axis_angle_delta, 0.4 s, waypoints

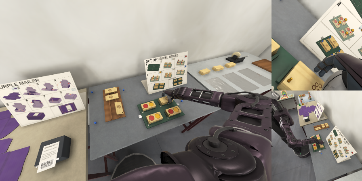R 447 -399 49, -1 0 -100, 100 0 -1, 63, tips 13 1 105, 20 77 105, 5 77 105, -8 34 50, -18 34 45. Base. Camera 124 -29 646, 62 -22 -75, -33 -94 0

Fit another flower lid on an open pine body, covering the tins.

position: 0.1 0.0 0.2; gripper: 6.2; thumb: 0.0 0.1 0.0; middle: 0.0 0.0 0.0; ring: 0.0 0.0 0.5; little: 0.0 0.0 0.3
base: 0.0 0.0 0.0
